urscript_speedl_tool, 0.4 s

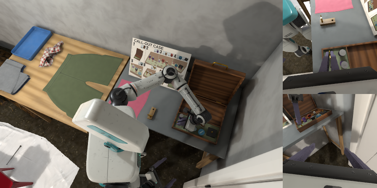R 68 1305 125, 63 56 53, 38 37 -85, 128. L 149 1244 406, -41 89 18, 40 0 92, 7. Base. Camera 2114, -7 89 45, 100 8 0

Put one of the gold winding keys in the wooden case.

speedl(in_tool([0.000, 0.000, 0.000, 0.00, 0.00, 0.00]), a=5) # right
rq_move(0) # right
speedl(in_tool([0.000, 0.000, 0.001, 0.00, 0.00, 0.00]), a=5) # left
rq_move(218) # left
set_base([0.000, 0.000, 0.000])
